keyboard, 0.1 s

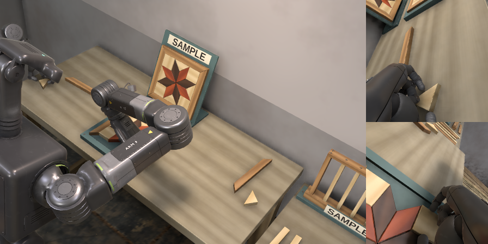R -67 1051 1001, 1 100 1, 78 0 -63, 27, tips 17 19 107, 16 76 107, 6 45 62, -10 42 56, -22 41 51. L -450 1068 1346, 0 100 0, -98 0 20, 25, tips 16 -19 106, 16 -75 108, 6 -43 74, -9 -40 66, -21 -39 59. Base. Camera 1074, 7 67 74, 99 -10 0

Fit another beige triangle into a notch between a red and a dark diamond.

R> x15 thumb 0 -3 1 index 0 2 2 L> x3 thumb 0 -3 0 index 0 4 0
